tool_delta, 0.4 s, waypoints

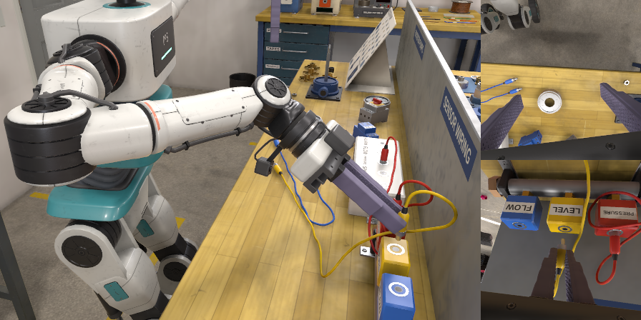R 229 367 497, 74 57 -36, 43 0 90, 14. L 104 264 1299, 0 100 0, 7 0 100, 128. Base. Camera 548, 0 48 88, 100 0 0

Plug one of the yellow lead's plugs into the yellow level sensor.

R509501502500501501487 B499500500
